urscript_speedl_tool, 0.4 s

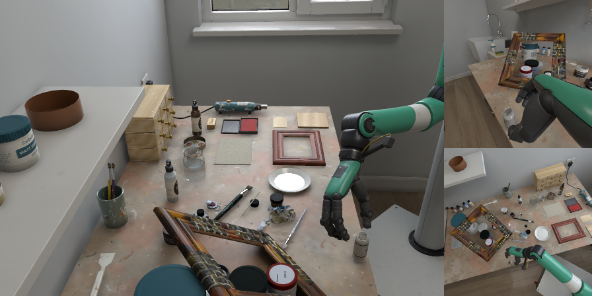R 305 751 825, 27 85 -45, -86 0 -50, 59, tips 21 19 153, 30 98 154, 6 98 155. Camera 834, -2 52 85, 100 4 0

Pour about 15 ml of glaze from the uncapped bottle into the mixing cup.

speedl(in_tool([-0.003, 0.000, 0.111, 0.00, 0.00, 0.00]), a=5)
rq_move(142)
set_thumb([0.000, 0.007, -0.001])
set_index([0.000, -0.009, 0.001])
set_middle([0.000, -0.010, -0.001])
